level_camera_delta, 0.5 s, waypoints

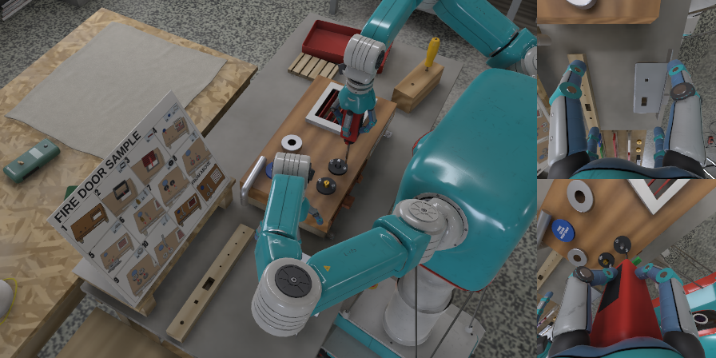R 194 939 856, 0 100 -3, 88 -1 -47, 35, tips 0 -24 121, 24 0 122, 0 24 122, -24 0 122. L 39 1025 621, 0 100 0, 96 0 26, 126, tips 0 73 123, 73 0 123, 0 -73 123, -73 0 123. Base. Camera 1229, -1 80 60, 100 1 0

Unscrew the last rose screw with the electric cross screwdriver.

R501527499501500499485t500530481i458501466m500458466r542500467 L500500500t500500500i500500499m500500500r500500500 B500500500
